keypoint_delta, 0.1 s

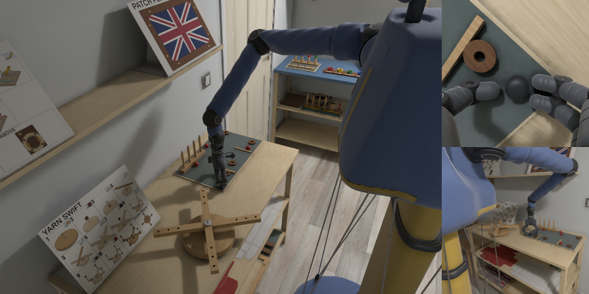R -52 1096 1261, 1 100 0, 14 0 -99, 42, tips 0 -33 158, 15 31 160, -15 31 160. Base. Camera 1112, -2 58 82, 100 4 0

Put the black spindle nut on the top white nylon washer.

R501503499499499495497499507t500507500i500495500m500496500 B500500500
